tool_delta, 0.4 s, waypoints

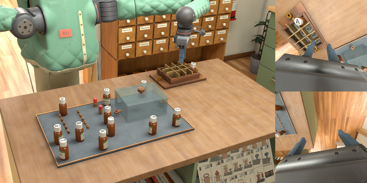R -577 577 1054, 0 100 0, -83 0 -56, 110. L 240 707 1568, 2 100 -2, -29 -1 -96, 40. Base. Camera 861, 2 50 87, 100 -4 0

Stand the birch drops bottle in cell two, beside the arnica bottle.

R500501500 L434636497500500500500
